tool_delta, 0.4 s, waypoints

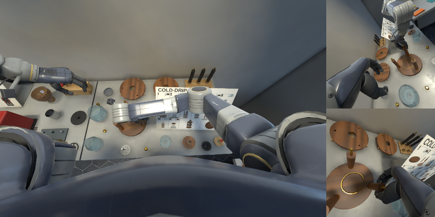R -132 634 215, -15 97 -21, 56 26 79, 20, tips 15 30 124, 23 65 125, 7 64 125, -10 42 56, -22 42 51. L -388 454 291, 5 100 2, -92 5 -38, 44, tips 15 -17 124, 24 -76 125, 6 -76 125, -10 -41 66, -21 -39 60. Base. Head -3 66. Camera 767, 0 91 41, 100 0 0

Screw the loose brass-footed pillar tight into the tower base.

R500500500499503514485t503511497i499496499m500494498r500500500l500500500 L500500500t500501500i500500500r500500499l501500499 B500500500
